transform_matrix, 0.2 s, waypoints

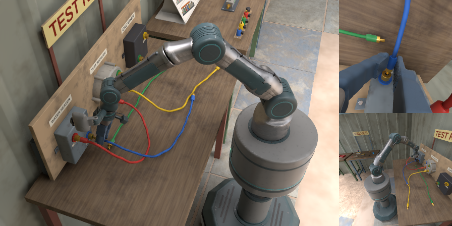R 645 331 91, 21 20 -96, -4 98 20, 16. Base. Camera 58 1132 1259, 24 -64 -73, -94 -34 0
matrix: -0.977 -0.041 0.208 0.645 0.001 0.980 0.200 0.331 -0.212 0.195 -0.958 0.091; gripper: 0.016
base: 0.000 0.000 0.000

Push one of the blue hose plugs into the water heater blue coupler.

matrix: -0.978 -0.040 0.203 0.652 0.000 0.981 0.195 0.331 -0.207 0.191 -0.960 0.091; gripper: 0.000
base: 0.000 0.000 -0.001
